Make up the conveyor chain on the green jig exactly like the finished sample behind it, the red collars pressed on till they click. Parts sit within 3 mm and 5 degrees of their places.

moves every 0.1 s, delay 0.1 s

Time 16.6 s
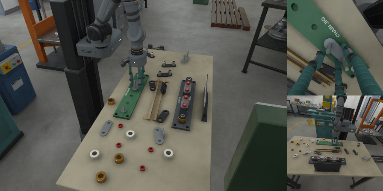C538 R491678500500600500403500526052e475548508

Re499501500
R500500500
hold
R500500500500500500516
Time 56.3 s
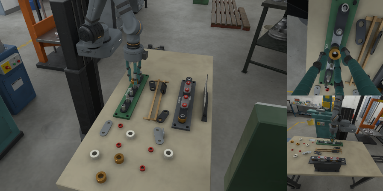C538 R487667493500600500576500565037e457544509

R500511500e504507495
R500513500
R500512500
R500510500
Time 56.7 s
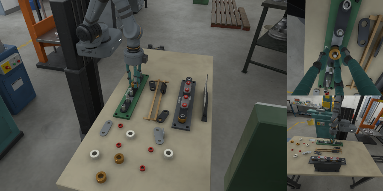C538 R487672493500600500576500565037e460547507

R500507500
R500503500
R500501500
hold
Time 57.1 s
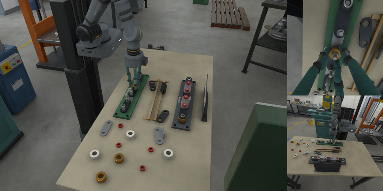C538 R487675493500600500576500565037e462549505

hold
R500500500500500500516
hold
hold
hold
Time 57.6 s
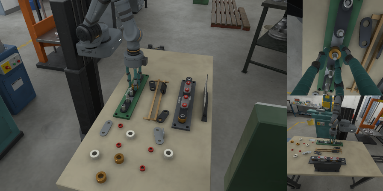C538 R487675493500600500576500565045e462549505

hold
hold
R500498500
R500486500
R499474498
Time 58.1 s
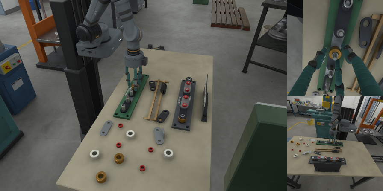C538 R487674493500600500576500565053e462549506

R494470493
R490473486
R483481475
R477488467
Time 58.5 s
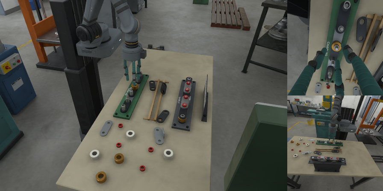C538 R485662490500600500576500565053e452543509

R476493466
R479495470
R488497482
R496499494
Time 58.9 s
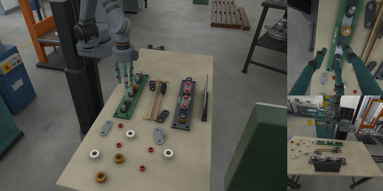C538 R475658476500600501576499565053e445543504

hold
hold
hold
hold
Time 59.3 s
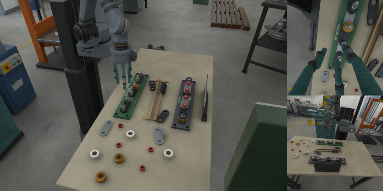C538 R474658474500600500576500565053e444543504

B500496501
B500489503
B500481505
B500474507
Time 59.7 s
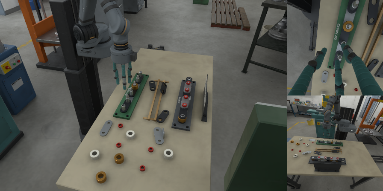C538 R474658473500600500576500565053e444543502

B500467509
B499460510
B499454512
B499449513
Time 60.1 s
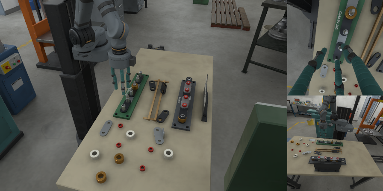C538 R472658458500600500574500567053e441543484

B497443515
B497439516
R499500500 B496436517
B495433517
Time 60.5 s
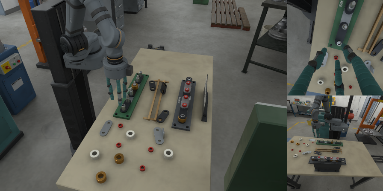C538 R470658440500600500571500570053e438543467

B494431518
B492430518
B492431518
B491431518
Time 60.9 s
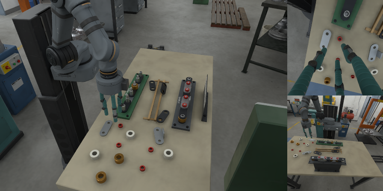C538 R467658414500600500567500574053e434543439

B490432518
B490436517
B490439516
B489443515
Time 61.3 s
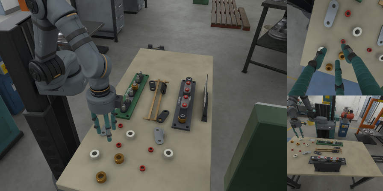C538 R464658388500600500563500577053e429543412

B489447514
B490453513
B491458511
B492465509
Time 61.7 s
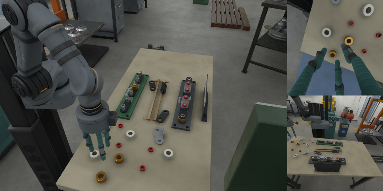C538 R461658368500600500560500580053e425543390

B493472508
B495479506
B496486504
B498493502
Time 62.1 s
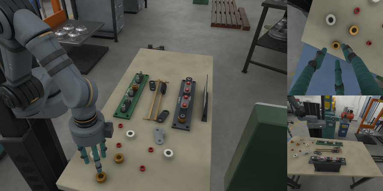C538 R459658356500600500558500582053e423543377

hold
hold
hold
hold
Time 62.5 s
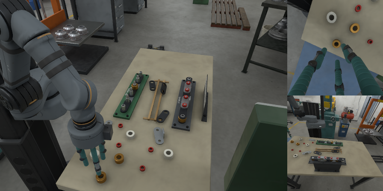C538 R459658356500600500558500582053e423543377

R501514500
R502528502
R502536503
R502538502
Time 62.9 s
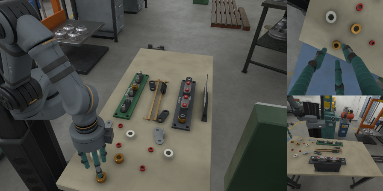C538 R460664356500600500558500582053e427545375

R501535502
R500528501
R500515500
hold
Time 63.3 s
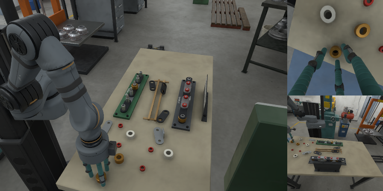C538 R460680357499600500557500582053e438553370

R500500500
hold
R500500500500500500480
hold
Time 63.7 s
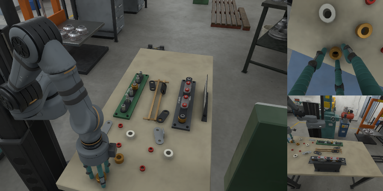C538 R460681357500600500558500582053e438554369

hold
hold
hold
hold
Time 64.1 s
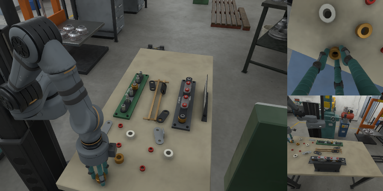C538 R460681357500600500558500582037e438553369

R501498501
R501488503500500500496
R502477507
R504467522
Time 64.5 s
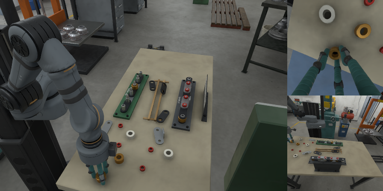C538 R461677358500600500558500582036e435550372

R507464538
R510470550
R511480557
R512489560e499495528
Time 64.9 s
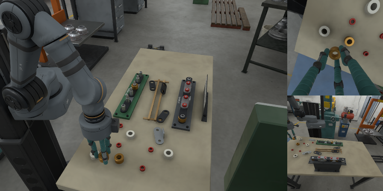C538 R464663375500600499558500582036e430542387

R512495561e505500524
R512498562
R512499563
R513500564
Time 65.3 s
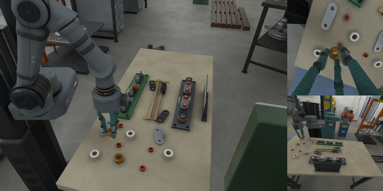C538 R469661399500600499558501582036e432541395

R513500563
R513500562
R513499562
R513499563
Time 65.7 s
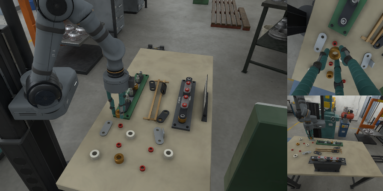C538 R474661426500600499558501582036e440542409

R512499563
R512500562
R512499561
R513499562
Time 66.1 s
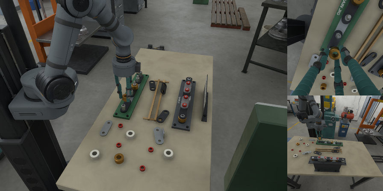C538 R480661457499600500558501582036e450547431

R513499561
R513499562
R512499561
R512500560
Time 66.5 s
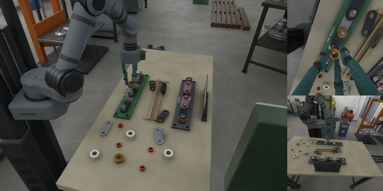C538 R486660484499600500558501582036e457553450

R512501557
R509502544
R506502528
R503501512
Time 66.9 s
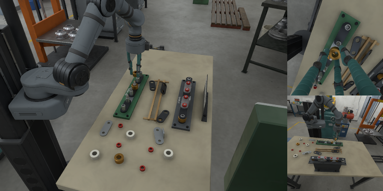C538 R490661505499600499558501582036e461558463

R501500502
hold
hold
R502504500
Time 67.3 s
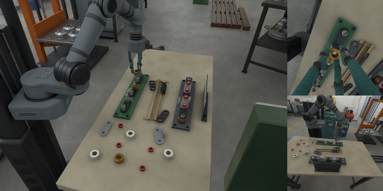C538 R491661508500600500558500582036e462559465

R503508500
R503510500
R501511500
R500510500
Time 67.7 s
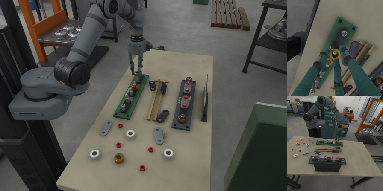C538 R492664508500600500558500582036e463561466

R500509500
R500511500
R500513500
R500512500
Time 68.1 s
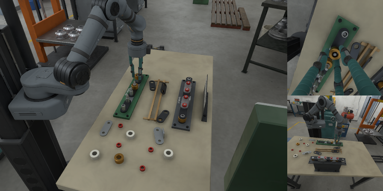C538 R492670508500600500558500582036e464564468

R499510500
R500507500
R500504500
hold
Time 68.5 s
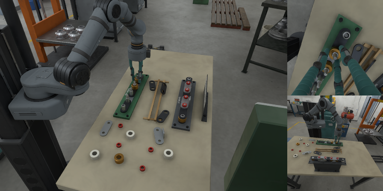C538 R492674508500600500558500582036e465565469

R500500500
hold
hold
R500500500500500500517
hold
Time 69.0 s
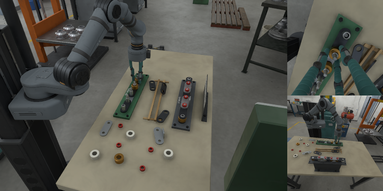C538 R492675508500600500558500582038e465566469

hold
hold
hold
hold
